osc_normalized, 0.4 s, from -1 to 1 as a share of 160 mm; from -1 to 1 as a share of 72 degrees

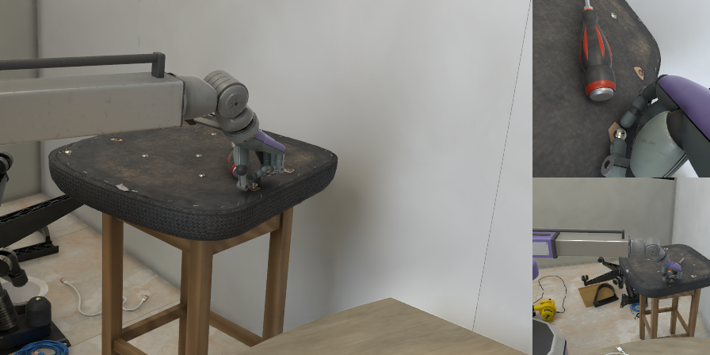R 557 729 201, 9 -3 -100, 28 96 -1, 3, tips 18 32 104, 18 63 105, 6 36 87, -9 32 78, -18 32 70. Camera 964 -713 783, -24 90 -35, 96 28 7

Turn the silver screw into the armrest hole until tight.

[0.009, 0.011, -0.009, 0.005, -0.059, 0.290, 0.94, 0.000, 0.000, 0.000, 0.000, 0.000, 0.000, 0.000, 0.000, 0.000, 0.000, 0.000, 0.000, 0.000, 0.000, 0.000]
